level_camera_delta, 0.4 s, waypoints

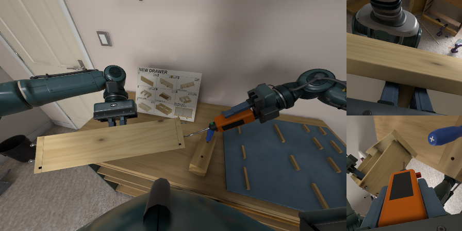R 185 266 278, -82 58 0, 58 82 6, 42. L -154 284 196, 16 56 -81, -98 2 -18, 14. Base. Head -5 42. Camera 549, 0 67 74, 100 0 0

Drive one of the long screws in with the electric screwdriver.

R518487502511484531490 L500497500501500500486 E499500
